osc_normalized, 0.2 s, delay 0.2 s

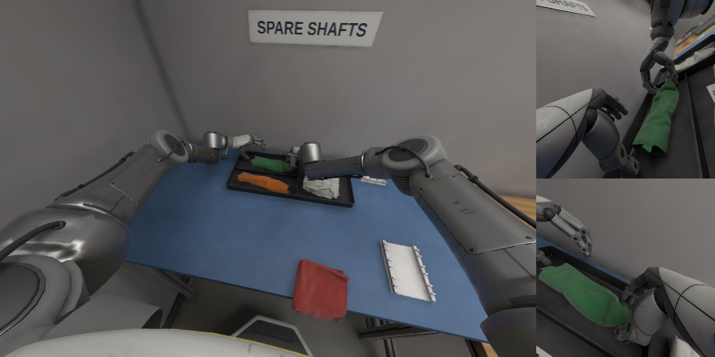R 815 56 30, 5 29 -96, 99 9 8, 45, tips 14 20 134, 25 81 135, 6 81 135, -12 82 131. L 851 236 50, 33 -38 -86, -48 72 -50, 85, tips 10 0 134, 25 -102 136, 6 -101 135, -12 -102 131. Base. Head 12 46. Camera 138 18 634, 68 14 -72, 21 -98 0

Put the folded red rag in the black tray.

[-0.002, -0.006, 0.064, 0.000, 0.000, 0.000, 0.12, 0.000, 0.000, 0.000, 0.000, 0.000, 0.000, 0.000, 0.000, 0.000, 0.000, 0.000, 0.000, -0.013, 0.004, 0.037, 0.012, 0.005, -0.030, -0.64, 0.000, 0.000, 0.000, 0.000, 0.000, 0.000, 0.000, 0.000, 0.000, 0.000, 0.000, 0.000, 0.000, 0.000, 0.000, 0.000, 0.000]
